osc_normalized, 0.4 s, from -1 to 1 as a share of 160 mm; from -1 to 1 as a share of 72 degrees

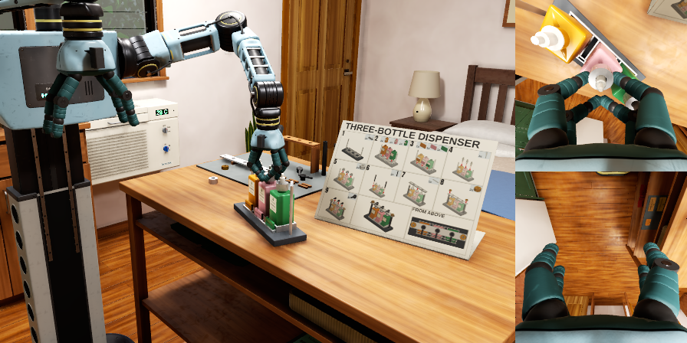R 555 -125 383, 0 0 -100, 0 100 0, 112, tips 19 -66 131, 19 66 131, -19 66 131, -19 -66 131. L 442 388 146, 0 1 -100, 93 37 0, 24, tips 19 20 130, 19 -20 131, -19 -5 126, -19 4 126. Base. Camera 1315 -444 548, -70 64 -31, 67 74 1

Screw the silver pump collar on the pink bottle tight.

[0.000, 0.000, 0.000, 0.000, 0.000, 0.000, -1.00, 0.000, 0.000, 0.000, 0.000, 0.000, 0.000, 0.000, 0.000, 0.000, 0.000, 0.000, 0.000, -0.066, 0.008, -0.002, 0.002, 0.003, -0.460, 0.84, 0.000, 0.000, 0.000, 0.000, 0.000, 0.000, 0.000, 0.000, 0.000, 0.000, 0.000, 0.000, 0.000, 0.000, 0.000]
